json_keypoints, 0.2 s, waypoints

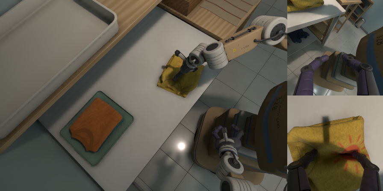R 542 -118 20, 23 -13 -96, -39 -92 3, 94, tips 0 -56 146, 0 55 147. L 277 100 50, -6 -76 -64, -83 -32 46, 34, tips 0 26 146, 0 -25 147. Base. Camera 523 339 826, 18 -31 -93, -93 -36 -6
{"right": {"points": [514.6, -101.6, 135.5, 564.0, -65.0, 17.8, 519.7, -170.0, 21.7], "thumb": [0.0, -55.7, 145.7], "index": [0.0, 54.9, 146.6]}, "left": {"points": [284.0, 191.1, 127.0, 254.3, 91.0, 62.0, 299.0, 108.4, 37.2], "thumb": [0.0, 25.6, 146.0], "index": [0.0, -24.9, 146.7]}, "base": [0.0, 0.0, 0.000]}

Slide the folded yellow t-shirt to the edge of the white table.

{"right": {"points": [514.4, -100.0, 132.6, 563.0, -67.0, 13.8, 515.7, -169.3, 19.5], "thumb": [0.0, -54.2, 146.1], "index": [0.0, 55.3, 146.6]}, "left": {"points": [284.0, 191.1, 127.1, 254.4, 91.0, 62.0, 298.9, 108.4, 37.2], "thumb": [0.0, 25.4, 145.9], "index": [0.0, -25.0, 146.7]}}
